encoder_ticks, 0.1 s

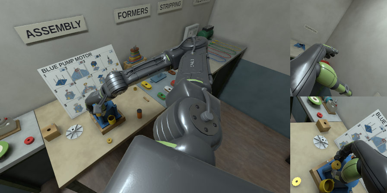R joints 114 86 -130 134 46 -49 56, 398 -304 962, 7 0 -100, 99 15 7, 26, tips 15 27 124, 24 67 126, 6 67 125, -10 41 61, -22 40 55. L joints 12 109 28 136 43 -73 150, 432 335 1412, 95 -26 -16, -30 -91 -29, 96, tips 15 12 123, 21 -106 124, 4 -106 125, -13 -107 122, -28 -104 102. Torso joints 456. Base. Head -65 45. Camera 55 -74 1427, 30 -64 -71, -91 -43 0
3345,3023,570,3569,2572,1486,2683,26,15,27,124,24,67,126,6,67,125,-10,41,61,-22,40,55,2188,3286,2363,3598,2540,1218,3751,96,15,12,123,21,-106,124,4,-106,125,-13,-107,122,-28,-104,102,456,0,0,2048,1310,2564

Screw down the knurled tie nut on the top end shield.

3352,3047,583,3499,2801,1590,2323,25,15,28,124,24,67,126,6,67,125,-10,41,63,-22,40,56,2187,3286,2363,3598,2540,1218,3751,96,15,12,123,21,-106,124,4,-106,125,-13,-107,122,-28,-104,102,456,0,0,2048,1311,2564
